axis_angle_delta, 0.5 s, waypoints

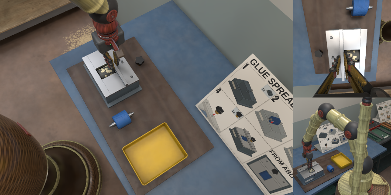R 587 -43 117, 0 0 -100, -96 28 0, 12. Camera 328 -405 832, 31 22 -92, 66 -75 4

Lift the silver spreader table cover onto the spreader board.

position: 0.1 -0.7 3.7; rotation: -0.03 0.01 -1.00 3.2; gripper: 0.0
